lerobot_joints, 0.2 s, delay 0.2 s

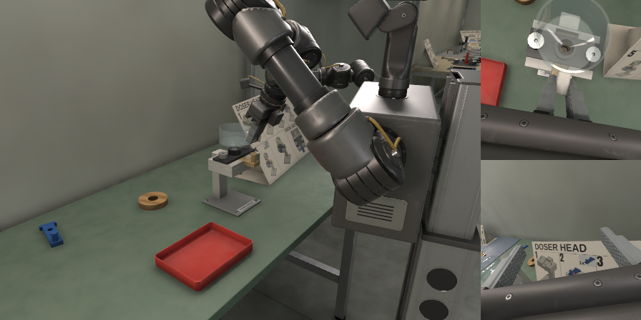R joints -28 69 70 144 -46 -4 -62, 430 -398 329, 91 41 -7, 40 -90 -17, 110. L joints 137 1 -94 127 -69 11 26, 394 -11 233, 43 -11 -90, -25 -97 0, 15. Torso joints 613. Camera 40 915 570, 36 -85 -38, -92 -39 0
{"right_j1.pos": -27.6, "right_j2.pos": 69.1, "right_j3.pos": 69.7, "right_j4.pos": 143.8, "right_j5.pos": -46.2, "right_j6.pos": -4.2, "right_j7.pos": -61.8, "right_grip.pos": 100, "left_j1.pos": 137.1, "left_j2.pos": 0.9, "left_j3.pos": -93.9, "left_j4.pos": 127.4, "left_j5.pos": -68.5, "left_j6.pos": 10.8, "left_j7.pos": 26.0, "left_grip.pos": 14, "t1.pos": 613.4}

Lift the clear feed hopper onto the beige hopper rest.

{"right_j1.pos": -27.6, "right_j2.pos": 69.4, "right_j3.pos": 69.3, "right_j4.pos": 143.7, "right_j5.pos": -46.0, "right_j6.pos": -4.5, "right_j7.pos": -61.9, "right_grip.pos": 100, "left_j1.pos": 137.9, "left_j2.pos": 4.1, "left_j3.pos": -94.1, "left_j4.pos": 124.0, "left_j5.pos": -69.3, "left_j6.pos": 13.6, "left_j7.pos": 19.8, "left_grip.pos": 1, "t1.pos": 613.4}
